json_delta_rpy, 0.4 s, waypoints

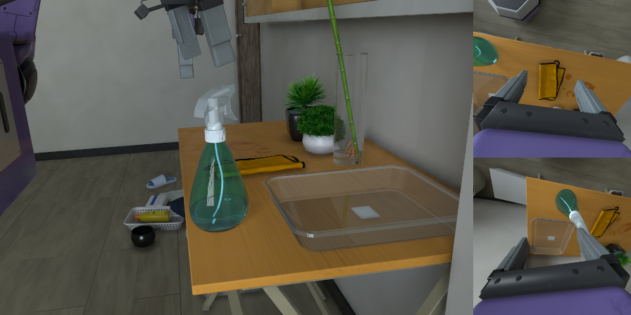R 422 41 317, 23 13 -96, -35 93 4, 94. L 405 426 256, 0 0 -100, 0 100 0, 94. Camera 373 -576 353, 13 94 -30, 99 -15 -4

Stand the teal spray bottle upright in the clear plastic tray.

{"right": {"position": {"x": -5.8, "y": 76.4, "z": -27.1}, "rotation": {"roll": 3.9, "pitch": -16.0, "yaw": 20.8}}, "left": {"position": {"x": -0.2, "y": 0.0, "z": 0.2}}}
